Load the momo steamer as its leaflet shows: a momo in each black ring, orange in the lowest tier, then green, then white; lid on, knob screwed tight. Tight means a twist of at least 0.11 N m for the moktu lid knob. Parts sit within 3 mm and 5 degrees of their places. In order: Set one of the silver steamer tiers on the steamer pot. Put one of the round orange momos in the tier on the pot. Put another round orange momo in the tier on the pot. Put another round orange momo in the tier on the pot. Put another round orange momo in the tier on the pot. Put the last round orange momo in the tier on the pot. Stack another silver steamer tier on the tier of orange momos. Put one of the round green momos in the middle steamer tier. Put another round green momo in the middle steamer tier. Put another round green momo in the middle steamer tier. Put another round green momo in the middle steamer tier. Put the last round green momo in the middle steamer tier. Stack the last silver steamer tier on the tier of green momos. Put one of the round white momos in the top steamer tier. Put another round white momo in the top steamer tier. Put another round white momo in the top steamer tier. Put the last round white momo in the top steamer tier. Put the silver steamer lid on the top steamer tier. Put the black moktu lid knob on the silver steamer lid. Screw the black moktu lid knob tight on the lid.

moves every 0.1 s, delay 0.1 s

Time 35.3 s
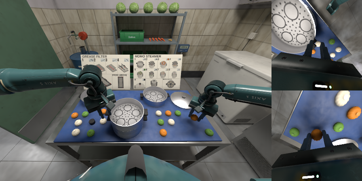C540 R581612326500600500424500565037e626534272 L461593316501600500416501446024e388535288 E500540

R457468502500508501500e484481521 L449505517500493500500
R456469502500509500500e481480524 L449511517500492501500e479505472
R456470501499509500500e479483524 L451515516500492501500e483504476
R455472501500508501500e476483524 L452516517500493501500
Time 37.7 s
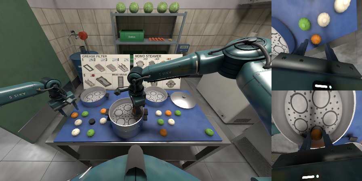C540 R501602328500600500468500595037e569524309 L402619336500600500436500423056e374545269 E500540

R501508502 L503522501500500500492
R500510501 L502523501
R500508500 L500516500
R500504500 L500508500
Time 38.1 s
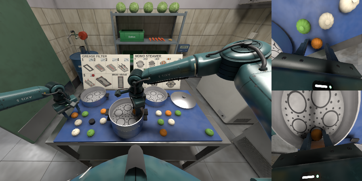C540 R501606329500600499468500595037e569525309 L402627336500600500436500423056e375547271 E500540

hold
hold
R500502500500500500515 L500500500500500500486
hold
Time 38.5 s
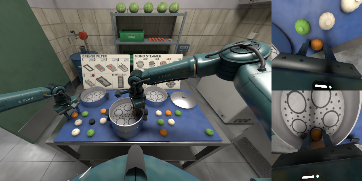C540 R501606329500600500468500595038e569526310 L402628336500600500436500423044e375548271 E500540

hold
hold
L500500500500500500497
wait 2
R501487501 L501488499
R502474501500501500500 L504475499500499500500
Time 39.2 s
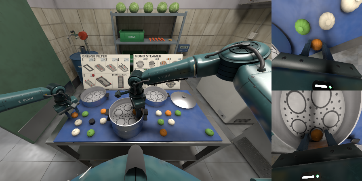C540 R501606329500600500468500595052e569526310 L402628336500600500436500423036e375548271 E500540

R508464502500505500500 L512465499500498500500e498487498
R518461504500510500500 L520460498500497500500e499484501
R533474508500518500500 L529460497500496500500e502487504
R544493510500525500504 L535464496500495500500
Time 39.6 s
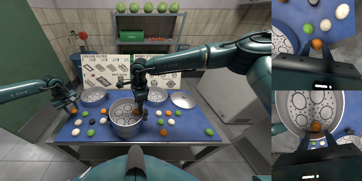C540 R505592330500600500475500597052e575519306 L408614336500600500438500421036e375543270 E500540

R549509511500527500500e534498487 L539467496500494500500
R548518511500526499500 L541470496500494500500
R546523510499526499500 L542472495499493500500
R546526510499525500500 L544474495499493500500
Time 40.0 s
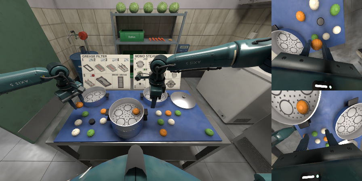C540 R525594335500600500515500599056e589517301 L424599334500600501445500416036e377538275 E500540

R545529510500524500500 L546475495500493499500
R542530509500523499500 L546478494500493499500e519487522
R535529508500520499500 L547480495500493499500e523486524
R528526507501516500500 L548485495500493500500e527487525
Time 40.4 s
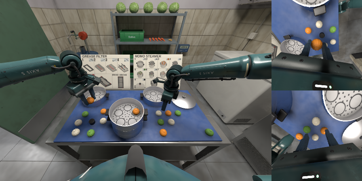C540 R545606339500600499551501586056e601524297 L444588331500600500455500411036e385534285 E500540

R519523504501511500500 L549491494500493500500
R511518502500505500500 L549499494500493499500
R504510501500502500500 L543514495500493499500
L534529496500495500500
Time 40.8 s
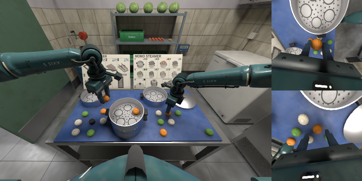C540 R554616341499600500565500576056e604529295 L465584329500600500465500406036e398529296 E500540

L520536498500497499500
L509537499
R499500500 L503531500
L501523500500500500500
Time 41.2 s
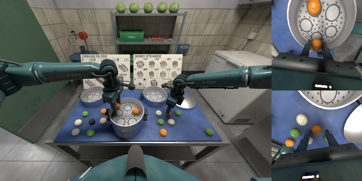C540 R554617341499600500565500576056e604529295 L476598328500600500470500405036e405536302 E500540

L500512500
hold
hold
hold
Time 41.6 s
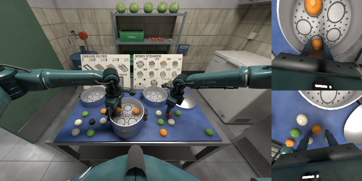C540 R554617341500600500565500576056e604529295 L476605327500600500470500404036e406539302 E500540

L500500500
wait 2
R500508501 L501503500
R499515501 L501506500
R499518501 L501507501
R500517500500500500492 L500505501e502500501
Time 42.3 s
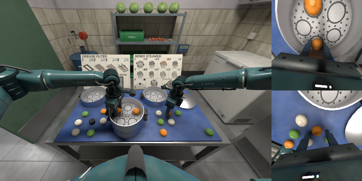C540 R554621342499600500565500576056e603531296 L476606327500600500470500405036e406540302 E500540

R501513500 L500503500e500498500
R500509500
hold
R500501500
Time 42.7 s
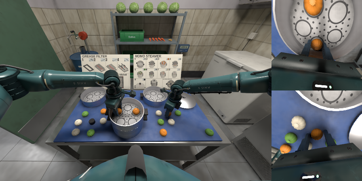C540 R554626342499600500565500576048e602534298 L476607328500600500470500405036e407539303 E500540

R500500500500500500486 L500501500500500500516
hold
hold
hold
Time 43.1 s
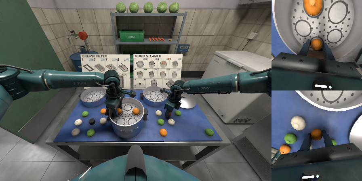C540 R554627342500600500565500576037e602534298 L476607328500600500470500405048e407539303 E500540

hold
R500500500500500500497
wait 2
L500489500
L498476501
L492467503500498500500
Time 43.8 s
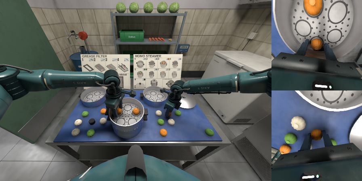C540 R554627342500600500565500576036e602534298 L476605328500600500470500405052e407538303 E500540

L484465506500496499504
L471477512500493498500
L460494517500490498500
L456508518499489498500
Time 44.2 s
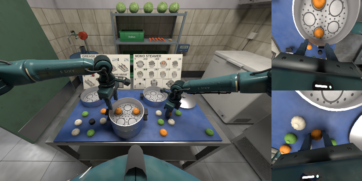C540 R554627342499600500565500576036e602534298 L469592331502600501477501403056e400533298 E500540

L457517518499489498500e478507483
L459522517500489498500
L461523516500490499500
L467524513500492499500
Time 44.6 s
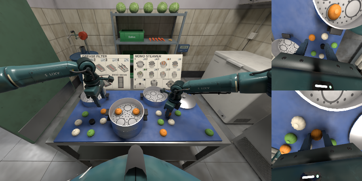C540 R554627342500600500565500576036e602534298 L450599339505600500493501400056e390537290 E500540

L475523510500494499500
L484521507500496499500
R500498500 L491517504500498500500
R499489500 L497510502500499500500
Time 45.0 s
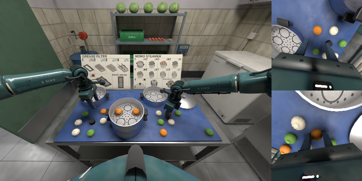C540 R554627342500600500565500576036e602535298 L439609343507600500503500400056e387542287 E500540

R498477500 L500503500
R493466500500503500500
R486459500500506500500
R476459499500509500500 L500500500
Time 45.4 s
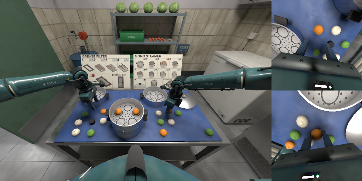C540 R552618342499600500567500574036e603530296 L438612344507600500504500400056e386543287 E500540

R468463498500511499500
R463468498499513499500
R459472498499515500500
R457476498500516501500e469484511
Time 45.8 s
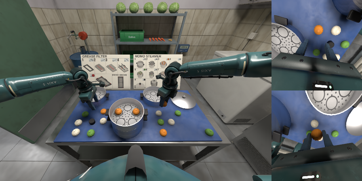C540 R539601341500600500578500562036e597522299 L438612344507600500504500400056e386543287 E500540

R455479498500517500500
R453481498500518500500
R452484497500517500500
R452488497500517500500
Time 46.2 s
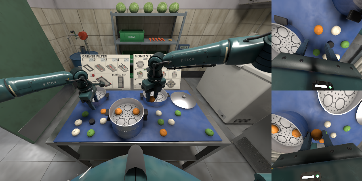C540 R519591340500600500592500540036e582515303 L438611344507600500504500400056e387543287 E500540

R452493497500518501500
R453503497500518501500
R456512498500516500500
R468523498501512500500
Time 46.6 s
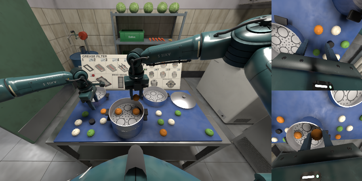C540 R498589338500600500599500514036e564514307 L438611344507600500504500400056e386543287 E500540

R483530498501507500500e480512504
R494528500e489511503
R498521500
R500512500
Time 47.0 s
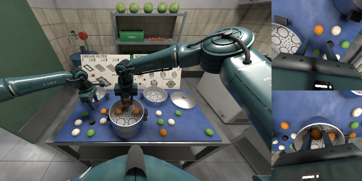C540 R488600337500600500600500501036e553520309 L438612344507600500504500400056e386543287 E500540

R500504500
hold
hold
hold
R500503500
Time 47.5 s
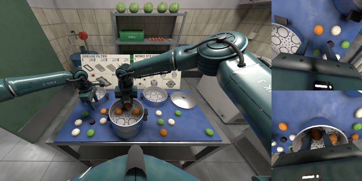C540 R488603337500600500600500502036e553521309 L438611344507600500504500400056e386543287 E500540

R500507500
R501508501
R501507501500500500516
R500504500
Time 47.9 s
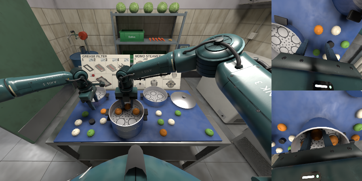C540 R488606338500600500600500502036e552523309 L438611344507600500504500400056e386543287 E500540

hold
hold
hold
hold
R501488499
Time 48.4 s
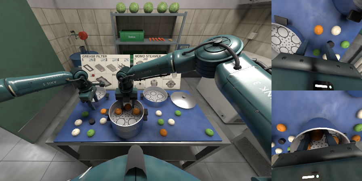C540 R488606338500600500600500502052e552523310 L438611344507600500504500400056e386543287 E500540

R503476498 L501500500
R512468494500498500500 L506500500
R522466487500495500504 L512502500
R533473481499493500500 L517508500
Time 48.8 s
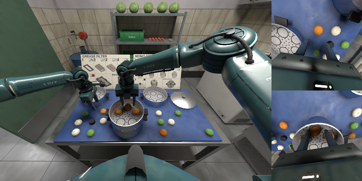C540 R491597336500600501600500503052e556518308 L439612344507600500504500400056e387543288 E500540

R540483477499492500500 L518514500
R543491476500491500500 L514516501
R544496475500491500500 L508514500
R544502474499491500500 L503508500
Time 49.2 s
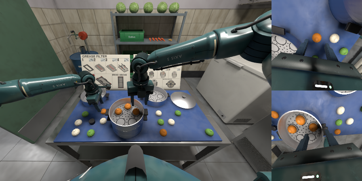C540 R507589327500600501599500515056e575510303 L446617344507600500504500400056e391545291 E500540

R544508475499491500500e541499482 L500504500
R543516476499491499500
R539523477500492499500
R532532481500493500500
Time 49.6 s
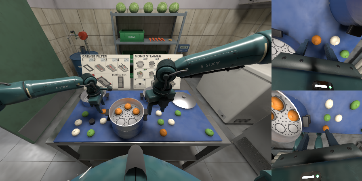C540 R527592316500600500596500528056e593509295 L447619344507600500504500400056e391546292 E500540

R524538485499495500500e520524497
R515539491499497500500e513529503
R507536496e504526507
R503528498e500523507
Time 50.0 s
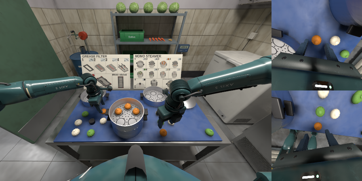C540 R538608310499600500593501536056e603519293 L446619344507600500504500400056e391546292 E500540

R501521499e501522505 L500500500
R500511500e502514502
hold
hold
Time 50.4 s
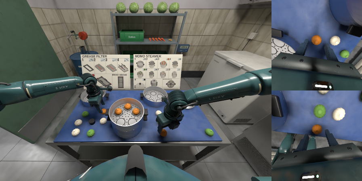C540 R538617309500600500593500536056e604528295 L446619344507600500504500400056e391546292 E500540

hold
R500500500
L501504500
L501511501
L501517501
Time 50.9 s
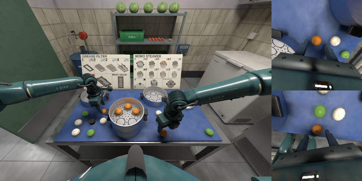C540 R538617309500600500593500536056e604528295 L447620344507600500504500400056e392547292 E500540

L501518500
L501515500500500500492e503503502
L500511501
L500506500
